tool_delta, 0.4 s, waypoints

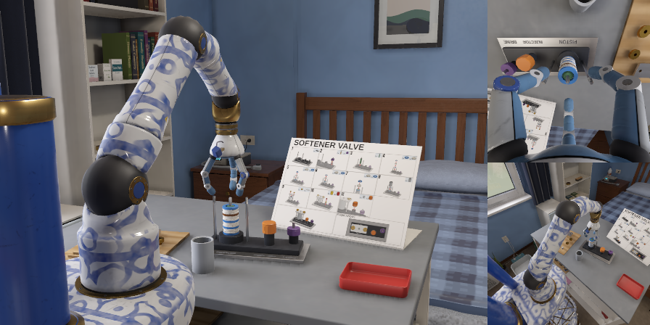R -49 332 1369, 0 100 0, -71 0 70, 68, tips 0 -42 146, 37 21 146, -36 21 146. Base. Camera 510, 0 19 98, 100 2 0

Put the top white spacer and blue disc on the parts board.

R490503502500499500501t500501500i500500500m499500500
